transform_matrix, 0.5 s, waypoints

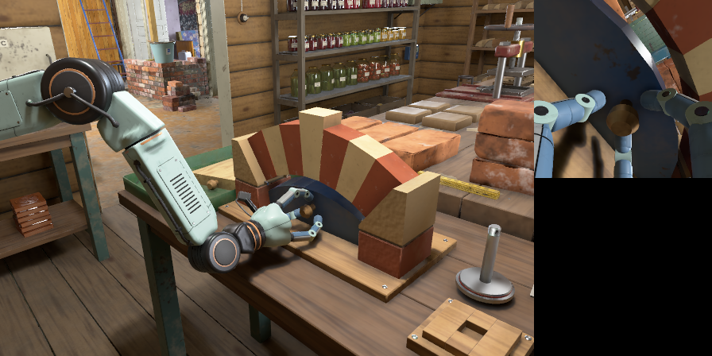R 569 -446 52, 100 -9 -3, -6 -86 50, 40, tips 0 -28 147, 24 14 146, -25 14 147. Base. Camera -78 -928 454, 68 63 -37, 67 -75 -4
matrix: 0.073 -0.062 0.995 0.569 0.496 -0.864 -0.091 -0.446 0.865 0.500 -0.032 0.052; gripper: 0.040; thumb: 0.000 -0.028 0.147; index: 0.024 0.014 0.146; middle: -0.025 0.014 0.147
base: 0.000 0.000 0.000

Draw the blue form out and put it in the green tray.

matrix: 0.073 -0.062 0.995 0.572 0.496 -0.864 -0.091 -0.447 0.865 0.500 -0.032 0.051; gripper: 0.026; thumb: 0.000 -0.019 0.147; index: 0.019 0.011 0.147; middle: -0.017 0.011 0.147
